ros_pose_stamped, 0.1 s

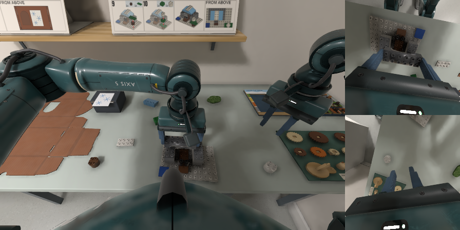R 357 -290 157, 1 -1 -100, 78 63 0, 35. L 337 -24 111, 0 -1 -100, 8 100 -1, 94. Base. Head 0 46. Camera 110 0 457, 70 0 -72, 0 -100 0
right_pose: {position: {x: 0.3566, y: -0.2903, z: 0.1567}, orientation: {x: 0.429, y: 0.903, z: -0.004, w: 0.005}}
right_gripper: {position: 0.0353}
left_pose: {position: {x: 0.3367, y: -0.0240, z: 0.1114}, orientation: {x: 0.038, y: 0.999, z: -0.003, w: 0.001}}
left_gripper: {position: 0.0943}
base: {forward: 0.0000, left: 0.0000, turn_left: 0.000}
head: {pan: 0.000, tilt: 0.799}

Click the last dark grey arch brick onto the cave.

right_pose: {position: {x: 0.3569, y: -0.2902, z: 0.1566}, orientation: {x: 0.429, y: 0.903, z: -0.004, w: 0.005}}
left_pose: {position: {x: 0.3282, y: -0.0376, z: 0.1025}, orientation: {x: 0.041, y: 0.999, z: -0.005, w: -0.001}}
left_gripper: {position: 0.0843}
base: {forward: -0.0001, left: -0.0001, turn_left: 0.000}
